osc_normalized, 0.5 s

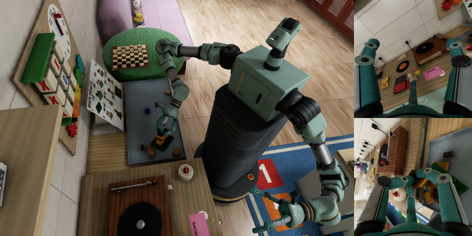R 490 -197 190, 76 34 -55, -47 -29 -83, 16, tips 0 -6 139, 20 4 144, -21 4 144. L 449 379 348, 84 -53 -7, -53 -85 3, 142, tips 0 82 147, 71 -41 147, -71 -41 147. Base. Camera 802 335 1138, -36 -47 -80, -82 57 3

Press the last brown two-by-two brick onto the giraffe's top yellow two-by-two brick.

[-0.009, -0.301, -0.044, 0.017, 0.089, -0.464, 0.99, 0.000, -0.021, 0.008, 0.012, 0.013, 0.013, -0.018, 0.016, 0.019, 0.000, 0.000, 0.000, 0.000, 0.000, 0.000, -1.00, 0.000, 0.000, 0.000, 0.000, 0.000, 0.000, 0.000, 0.000, 0.000, 0.000, 0.000, 0.000]
